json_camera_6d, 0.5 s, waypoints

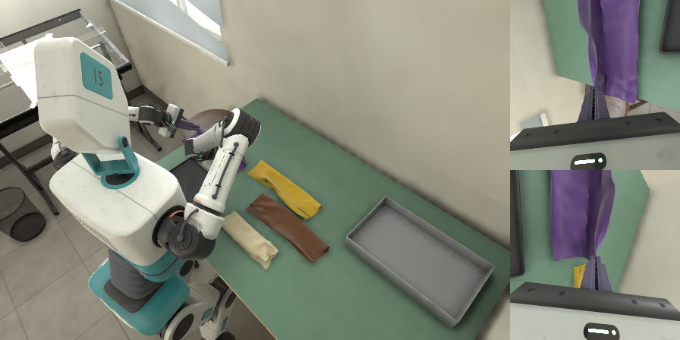R -60 -54 1316, 57 7 82, 44 -87 -22, 3. L -262 -189 1448, 56 7 82, -40 90 19, 3. Base. Camera 1025, -7 -65 -76
{"right": {"position": [-0.060, -0.054, 1.316], "rotation": [-0.699, -0.486, 0.525, 0.437, -0.871, -0.225], "gripper": 0.003}, "left": {"position": [-0.262, -0.189, 1.448], "rotation": [0.724, 0.438, -0.533, -0.399, 0.896, 0.195], "gripper": 0.003}, "base": [0.000, 0.000, 0.000]}

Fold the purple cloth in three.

{"right": {"position": [-0.078, -0.035, 1.311], "rotation": [-0.706, -0.476, 0.524, 0.465, -0.870, -0.163], "gripper": 0.004}, "left": {"position": [-0.281, -0.168, 1.444], "rotation": [0.723, 0.447, -0.527, -0.442, 0.885, 0.144], "gripper": 0.004}, "base": [0.000, 0.000, 0.000]}
